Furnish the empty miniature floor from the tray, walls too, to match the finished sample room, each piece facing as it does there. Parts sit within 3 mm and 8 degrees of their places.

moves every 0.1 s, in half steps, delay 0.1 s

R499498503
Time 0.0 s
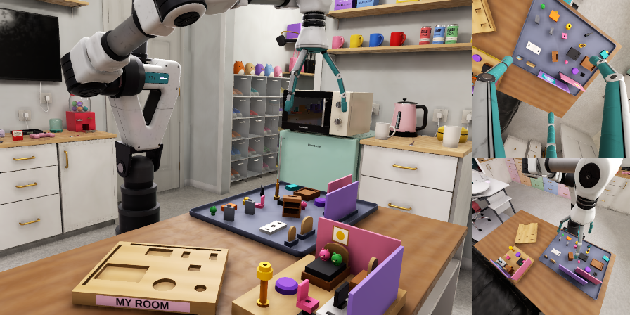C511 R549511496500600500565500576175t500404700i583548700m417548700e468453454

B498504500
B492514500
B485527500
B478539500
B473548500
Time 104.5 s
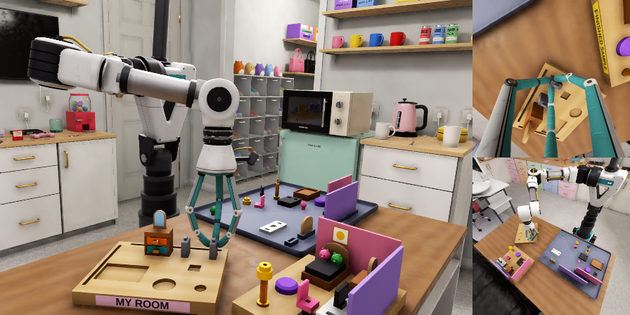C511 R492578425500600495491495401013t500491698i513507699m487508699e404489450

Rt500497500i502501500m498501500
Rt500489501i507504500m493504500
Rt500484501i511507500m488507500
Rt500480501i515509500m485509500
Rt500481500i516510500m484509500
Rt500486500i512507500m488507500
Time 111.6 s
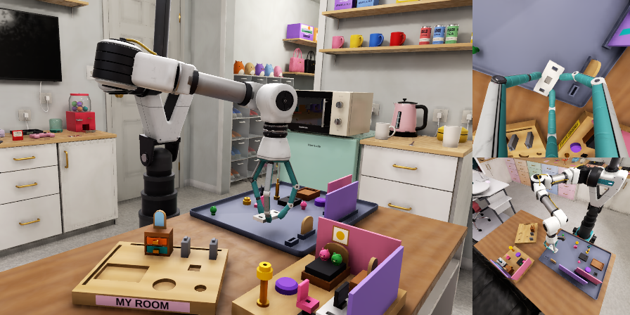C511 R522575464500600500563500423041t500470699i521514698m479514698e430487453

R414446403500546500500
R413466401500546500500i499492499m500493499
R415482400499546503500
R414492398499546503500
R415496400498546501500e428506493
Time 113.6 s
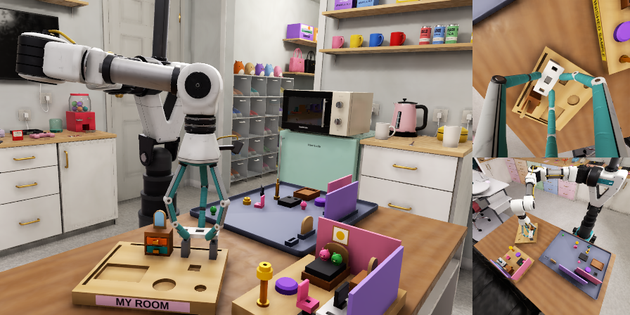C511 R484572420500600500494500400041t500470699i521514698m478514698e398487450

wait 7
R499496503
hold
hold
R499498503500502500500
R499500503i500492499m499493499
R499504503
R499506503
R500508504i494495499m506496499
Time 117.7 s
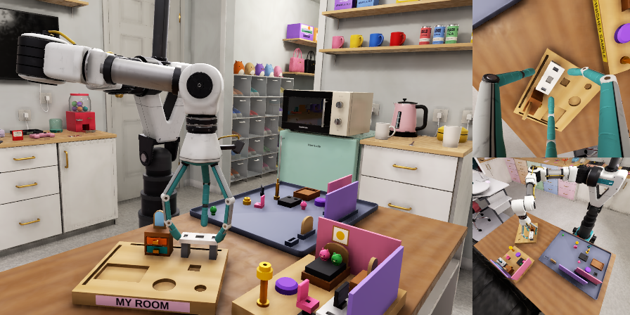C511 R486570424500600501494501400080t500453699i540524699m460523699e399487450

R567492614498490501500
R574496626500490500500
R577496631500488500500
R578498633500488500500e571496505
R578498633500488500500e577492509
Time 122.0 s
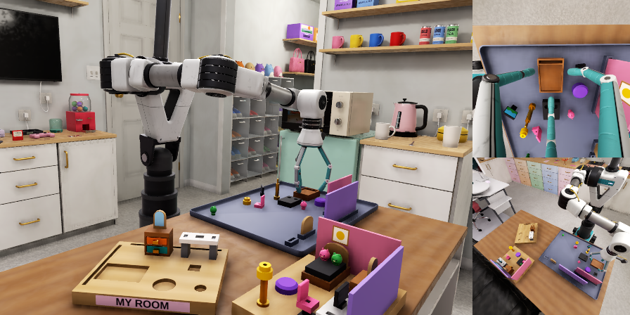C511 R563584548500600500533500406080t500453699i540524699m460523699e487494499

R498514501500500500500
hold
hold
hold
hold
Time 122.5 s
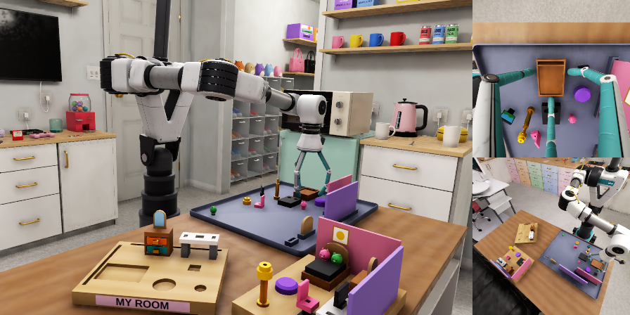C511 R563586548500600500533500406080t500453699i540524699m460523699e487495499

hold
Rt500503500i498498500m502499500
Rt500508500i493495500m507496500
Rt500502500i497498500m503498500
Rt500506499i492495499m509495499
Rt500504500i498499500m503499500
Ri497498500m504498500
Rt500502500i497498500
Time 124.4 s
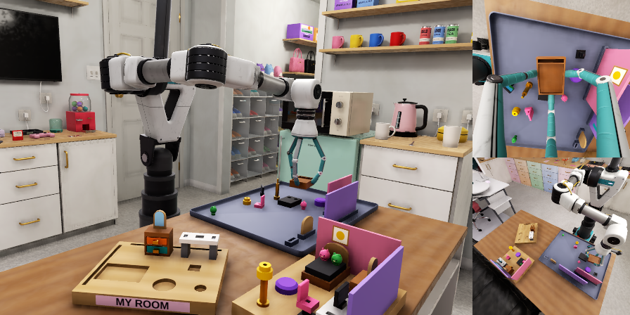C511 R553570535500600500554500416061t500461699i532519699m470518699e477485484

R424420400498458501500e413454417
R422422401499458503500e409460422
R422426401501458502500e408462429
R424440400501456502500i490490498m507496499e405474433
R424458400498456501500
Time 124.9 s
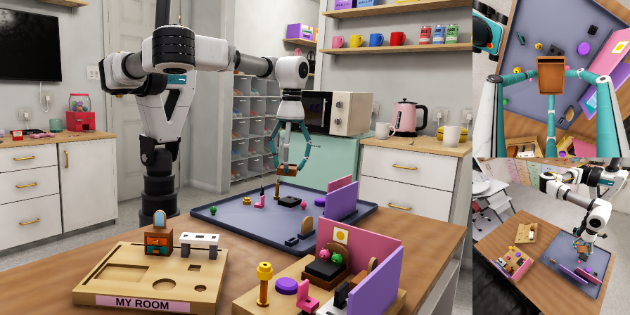C511 R538556515501600500575500434061t500461699i532519699m470518699e459477469

R425476402498458501500
R425488402498458501500
R424494400498458501500
R424496400499458503500
R424498400499458503500e399512459
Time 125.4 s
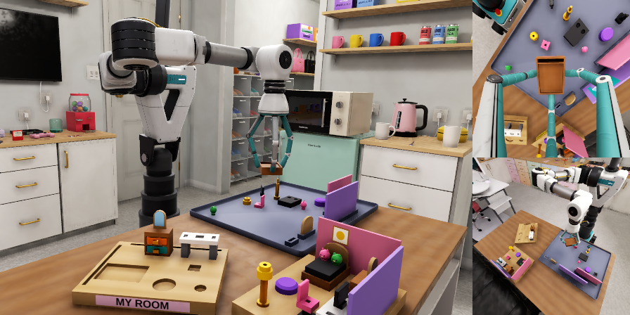C511 R522553493501600500592499461061t500461699i533519699m471518699e439478458

R424498400498458501500i490491497m505496499e397508464
R422498401500456500500
R422498401500456500500
R424496400500456500500
R425498402498458501500
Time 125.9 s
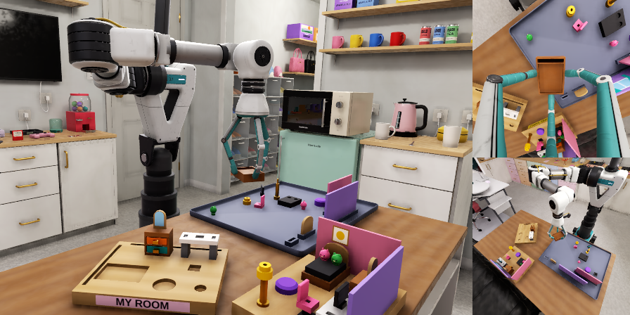C511 R508553475501600501599499487061t500461699i533518699m470517699e419481452

R425498402498458501500
R422498401498458501500e412512492
R424498400498458501500e414508496
R424496400498458501500m504497499
R424496400498458501500
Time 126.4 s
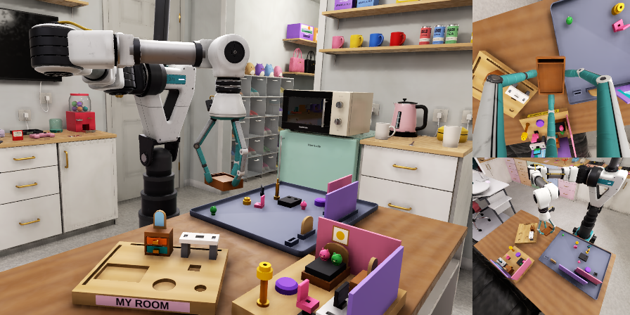C511 R493553455501600500599499516061t500461699i533518699m470517699e401483450

R425496402498456501500
R424498400498456501500
R424498400498456501500
R422498401498458501500e443506508
R422496401498458501500i491490498
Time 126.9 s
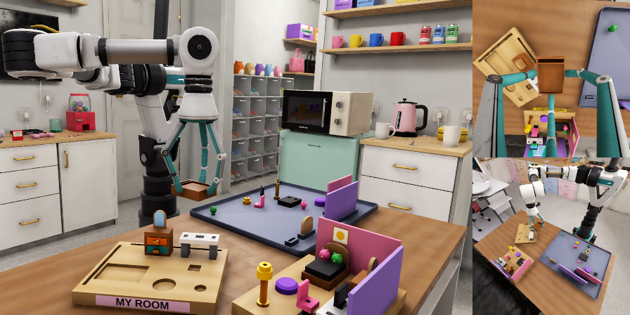C511 R479554435501600500590499543061t500461699i532519699m470517699e387486451

R422496401498458501500
R424498400500456500500
R425504402500456500500
R426514403498456501500
R429532409498458501500
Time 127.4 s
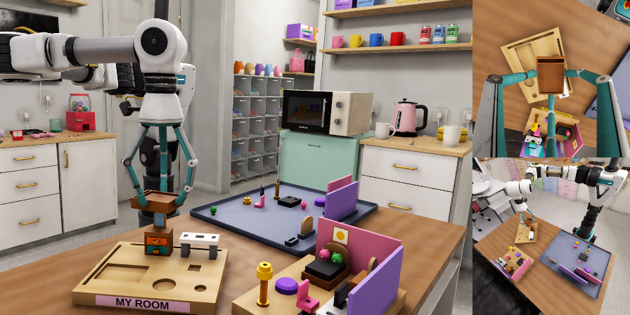C511 R464554416501600501574499568061t500461699i533518699m470517699e379487453

R436548418498460501500
R451560438498466501500
R466566457498474501500e496516500
R482568478498484501500e500514500
R491568491
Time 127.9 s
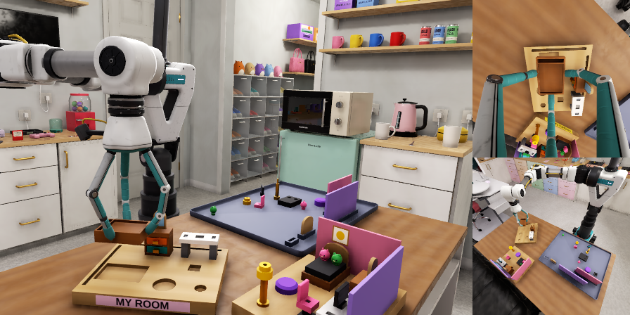C511 R454566403500600501558499582061t500461699i533518699m470517699e376491453

R497564499
R499558503
R499546503
R500534504
R500520504
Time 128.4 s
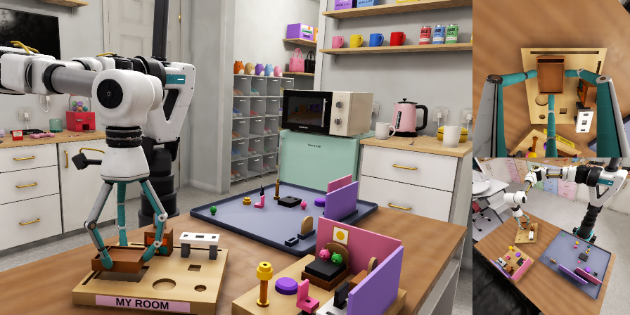C511 R454577403500600500556500583061t500461699i533518699m470517699e377494453

hold
hold
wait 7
R500498504
R501500506
R501500506500502500500
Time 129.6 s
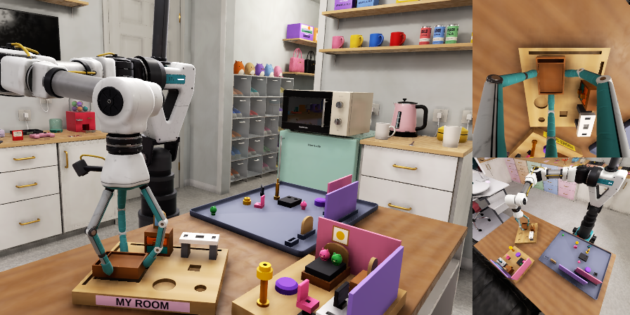C511 R454579403500600500557500582061t500461699i533518699m470517699e377494453

R500502504
R502504504
R502506504
R502510504
R499510503
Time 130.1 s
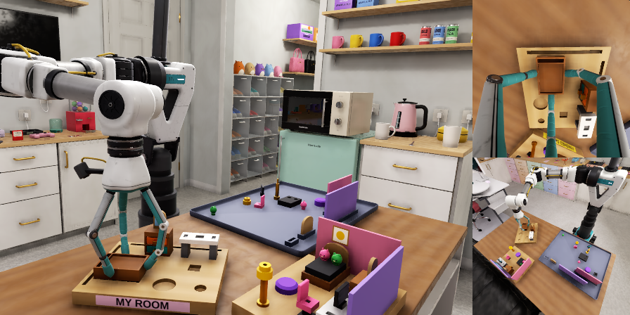C511 R454581403500600501557500582061t500461699i533518699m470517699e377495453

R499508503
R499506503
hold
hold
hold
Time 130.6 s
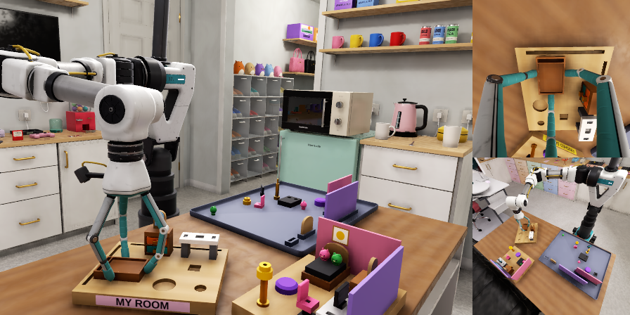C511 R454582403500600500557500582061t500461699i533518699m470517699e377495453

Rt500507499i493493499m503498500
Rt500502500i498498500m501499500
Rt500499500i501500500m499500500
Rt500498500i501500500m499501500
Rt500498500i502501500m498501500
Rt500498500i502501500m498501500
Rt500495500i505503500m494504500
Rt500496500m493504500
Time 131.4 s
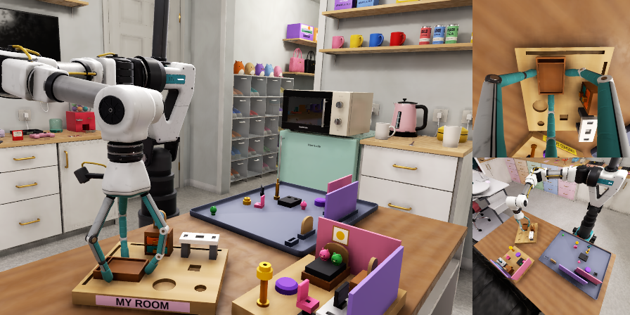C511 R454582403500600501557500582069t500457700i536521699m467519699e377495453

Rt500498500i503502500
hold
hold
R499490503
R501478502
R501456502
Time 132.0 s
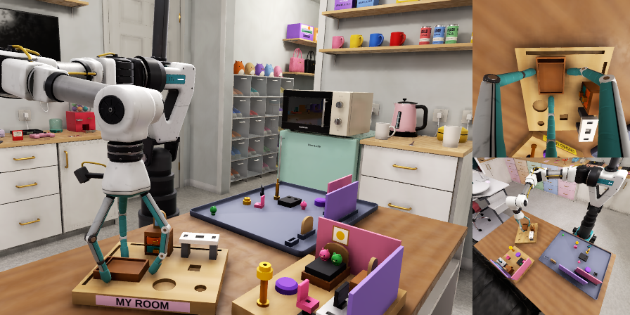C511 R454582403500600500557500582077t500455700i539522699m461522699e377495453

R502436504
R500418504
R502408508500504500500e498474501
R511406521500514500500
R524410537500526500500
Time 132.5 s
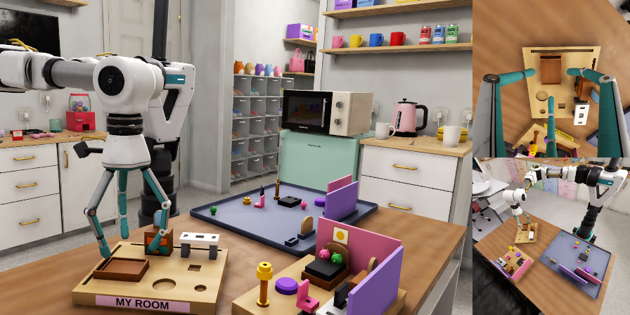C511 R455567404500600500559500581077t500455700i539522699m461522699e376491453

R543428563500538500500
R559448586500546500500
R572470602500550500500
R579482610500552500500e536488492
R579492614500554500500
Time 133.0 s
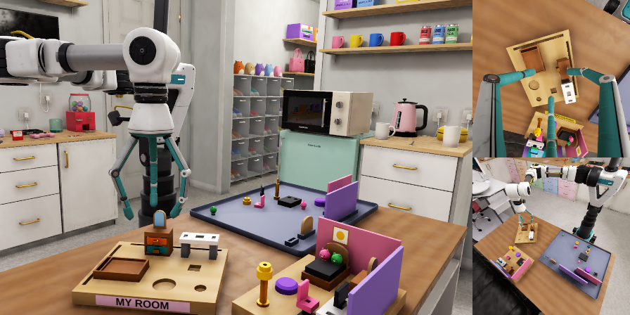C511 R466558419500600500580500560077t500455700i539522699m461522699e380488453

R580496616500554500500
R580498616502554499500
R580498616502554499500e561492490
R580498616502554499500e563492491
R580496616502554499500e569490493
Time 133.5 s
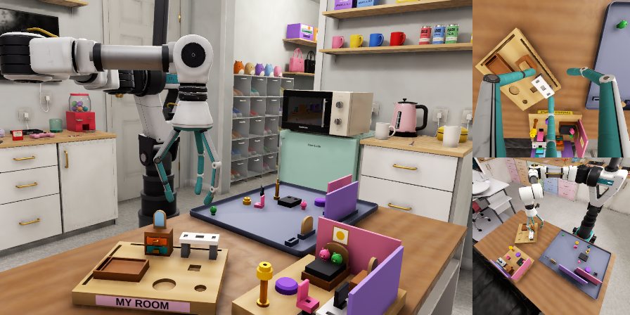C511 R482558441500600500596500528077t500455700i539522699m461522699e390486451

R580496616500554500500e577488495
R580496616500554500500
R580498616500554500500
R580498616502554499500
R581498613502554499500e592490508
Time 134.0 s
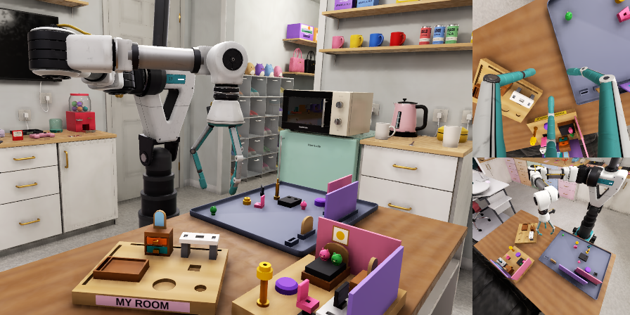C511 R498557463500600499600500492077t500455700i539522699m461522699e408484450

R580498616502554499500e597490512
R580498616500554500500e600486517
R580498616499554498500
R582496615499554498500
R580498616501554497500
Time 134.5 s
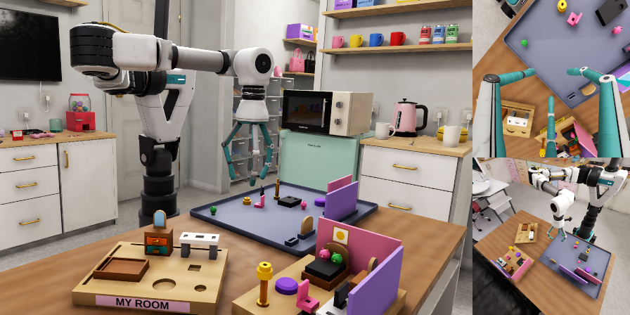C511 R514557484500600499590500457077t500455700i539522699m461522699e428481454

R580498616502554499500e607492540
R579498614502554499500e606490546
R579496614500554500500
R580498616500554500500
R580498616500554500500
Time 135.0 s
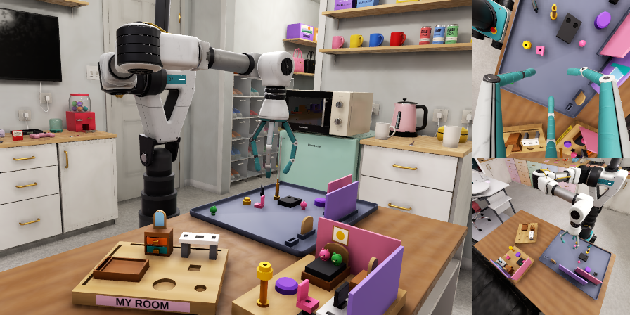C511 R530557506499600500569500427077t500455700i539522699m461522699e450479463

R578500613499554498500
R571502603499552498500e588498567
R561512590501548497500e572500559
R545532567501540497500
R530554543502528499500
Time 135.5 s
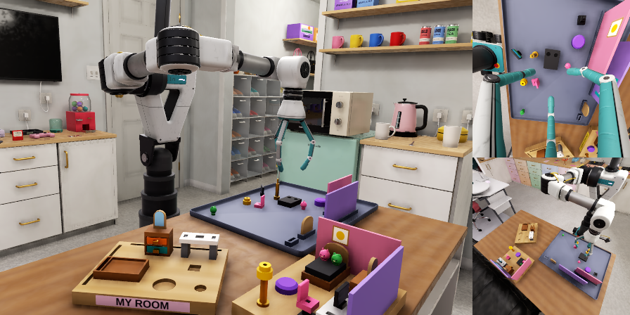C511 R544559525499600500541500409077t500455700i539522699m461522699e467479475

R515574524500516500500
R506584511
R501584506
R500576504
R499560503
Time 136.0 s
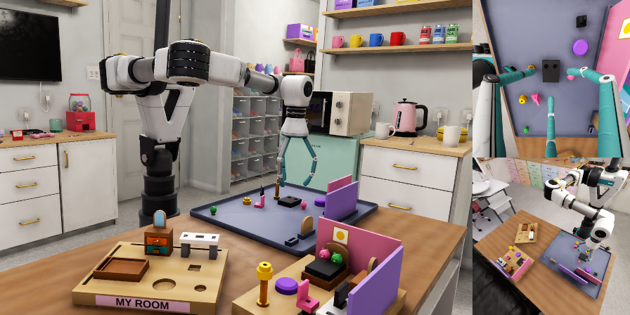C511 R546576528499600500534500406077t500455700i539522699m461522699e471488477

R499546503
R499528503
R499516503
hold
hold
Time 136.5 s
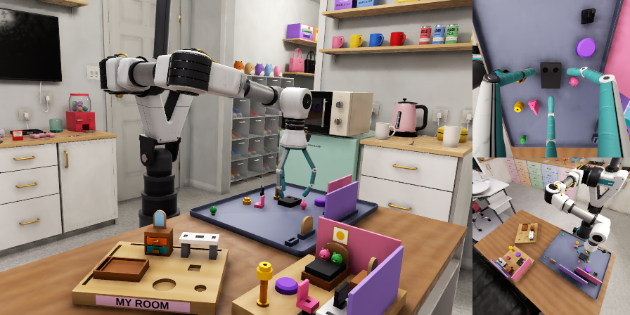C511 R546581528499600500534500406077t500455700i539522699m461522699e471491477

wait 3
R499504503t500501500i498499500m502499500
R499510503501502497500t500506499i493496499m507496499
R499520503t500502500i498499500m502499500e500508500
R499528503t500503500i496498500m503498500
R499526503t500499501i502501501m498501501
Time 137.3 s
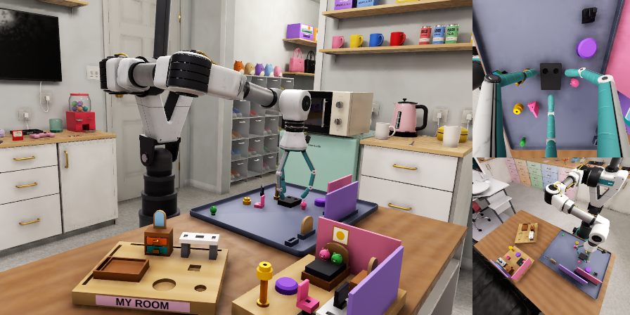C511 R546583528500600500533500406069t500458699i535520699m465520699e471492477

R499520503
Rt500499500i502501500
R499504503m499501500
hold
hold
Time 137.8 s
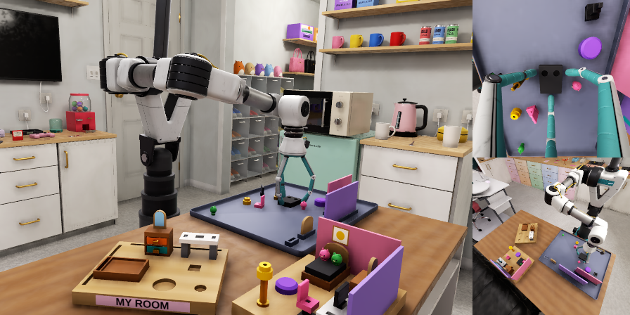C511 R546587528501600500533500406071t500458700i536521699m464521699e471494477

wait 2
Rt500506500i495497500m505497500
Rt500511500i491495500m509495500
Rt500504499i494497499m506497499
Rt500501500i499500500m501500500
Rt500503499i497498499m503498499
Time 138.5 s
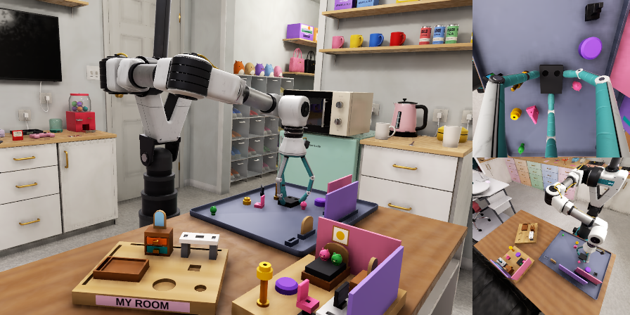C511 R546587528501600500533500406058t500464699i531518699m470518699e471494477

Rt500509499i491495499m508495499
Rt500510498i489493498m511493498
Ri489493498
R499494503m509495498
R499488503
R495474496500494500500
R488454486500486500500
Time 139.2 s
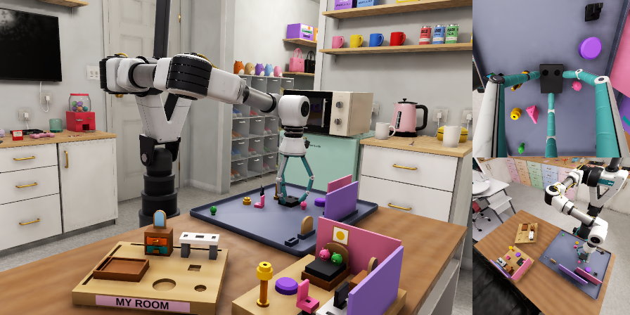C511 R546586528501600500533500406054t500467699i529518699m472517699e471493477

R476436468500476500500
R460422446500466500500
R444416425500458500500e430452445
R435414412500454500500e413450438
R430412406500452500500
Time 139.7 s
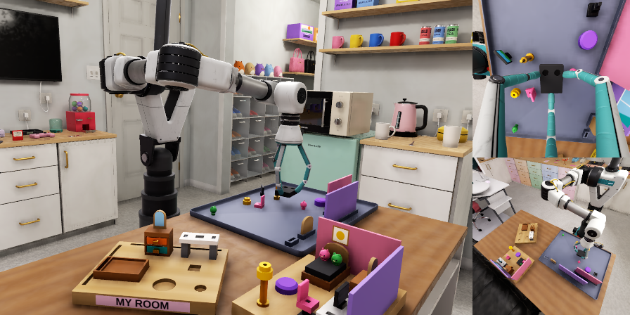C511 R538572517501600501554500416054t500467699i529518699m472517699e460485468

R428412403498450501500
R426416403499450503500
R428422403499452503500
R426438403499452503500i490492498m509495498
R428456403498452501500e398486461
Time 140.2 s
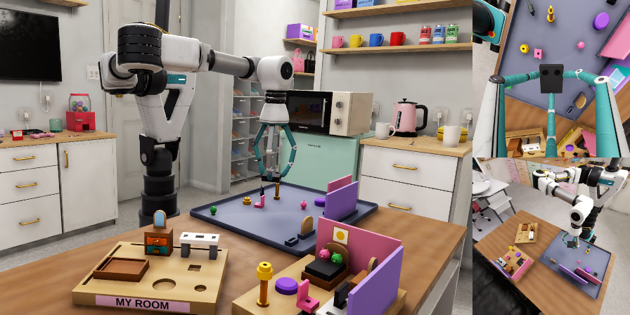C511 R525557499501600501576500435054t500467699i529518699m472517699e440479458

R425476402498452501500
R427488401498452501500
R426494403498452501500
R426496403500450500500
R428498403500450500500
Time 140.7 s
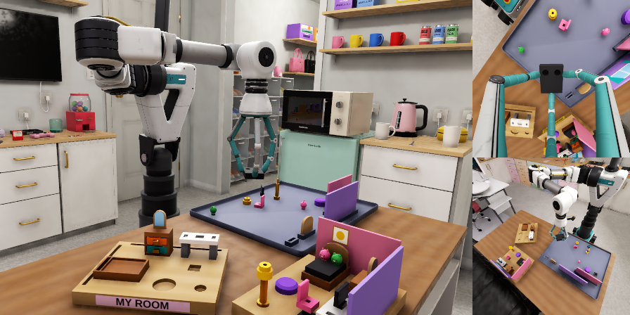C511 R511553480501600500593500463054t500467699i529517699m472517699e420479452

R428498403499450503500e411514486
R428498403498452501500e411510491
R427496401498452501500
R425496402498452501500
R425498402498452501500
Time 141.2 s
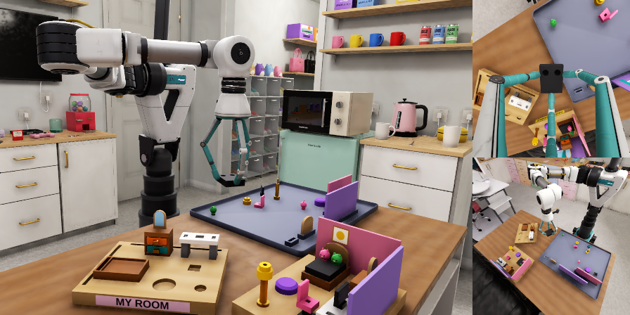C511 R496553460501600501600500496054t500467699i529517699m472517699e403482450

R426498403498452501500
R428498403498450501500
R428496403498450501500e433510506
R428496403498450501500e440510507
R425498402498452501500e447506508
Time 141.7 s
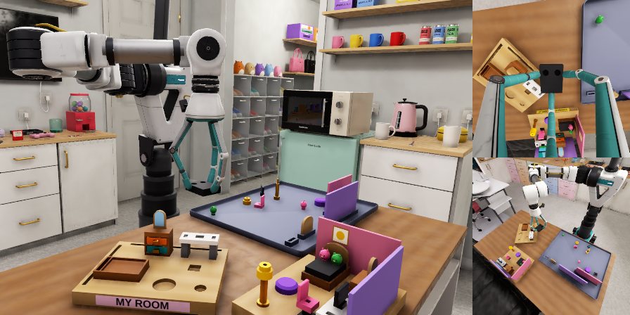C511 R482553441500600501596500528054t500467699i529517699m472517699e389485451

R425498402498452501500
R425496402498452501500
R426498403498450501500
R426502403500450500500
R429512404500450500500
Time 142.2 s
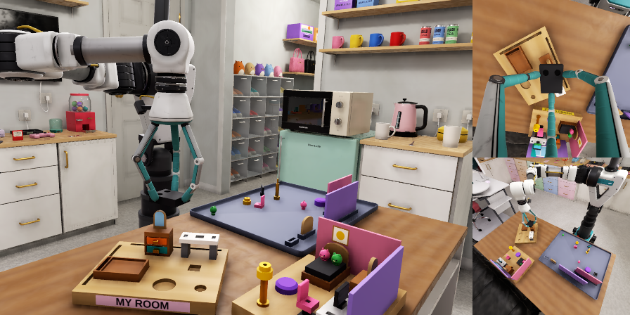C511 R467553421500600500581500558054t500467699i529517699m472517699e380487453

R432530411498452501500
R442548425498456501500
R456564442498462501500e492518502
R469572462498472501500e496518500
R482572480t500507499i490491497m509496498e500514500
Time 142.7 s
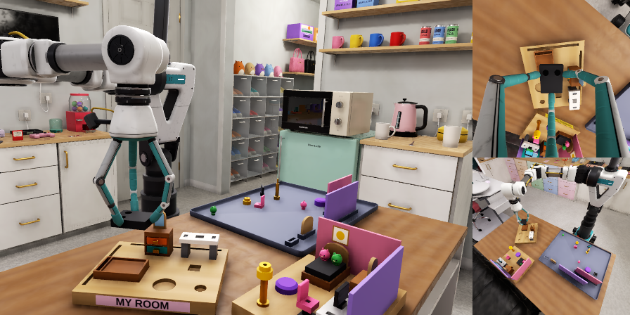C511 R455562405500600501561499579054t500467699i529517699m472517699e377490453

R492568493498492501500
R497556499
R499544503
R501530502
R499518503
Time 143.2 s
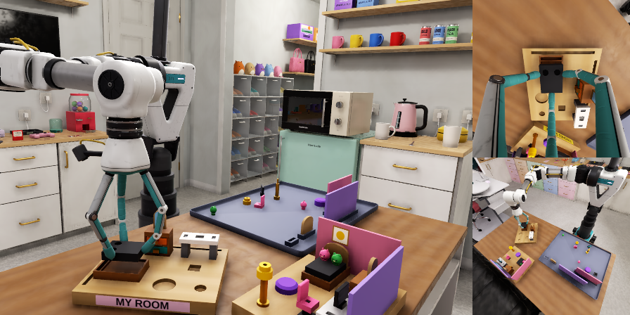C511 R454574403499600500556500583054t500466699i530516699m473517699e377492453

hold
hold
R500498504i489493497m507495498
hold
hold
